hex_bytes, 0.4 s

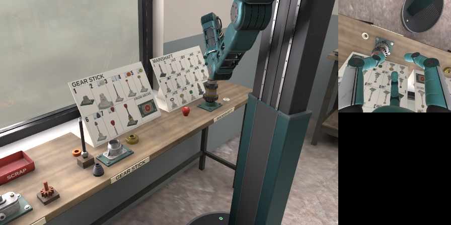R 247 480 1426, 0 100 0, -82 0 -57, 52, tips 0 -34 152, 30 17 152, -30 17 152. Base. Camera 739, 1 46 89, 100 -2 0

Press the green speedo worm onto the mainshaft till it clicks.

done
